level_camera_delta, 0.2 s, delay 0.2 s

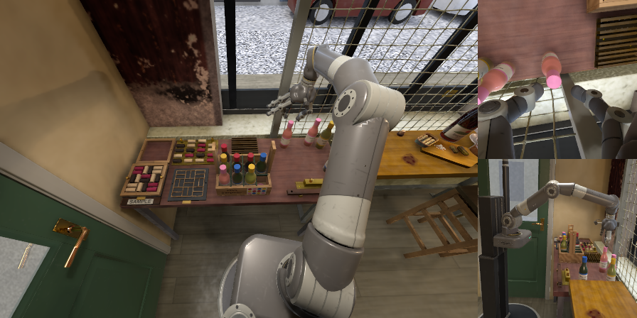R 271 577 702, -10 99 1, -99 -11 14, 41, tips 0 -33 175, 30 125 157, 0 31 178, -30 125 157. Base. Camera 1664, 0 80 60, 100 0 0

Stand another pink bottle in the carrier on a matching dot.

R502529497500500500491t500505500i500500500m500495500r500500500 B500500500
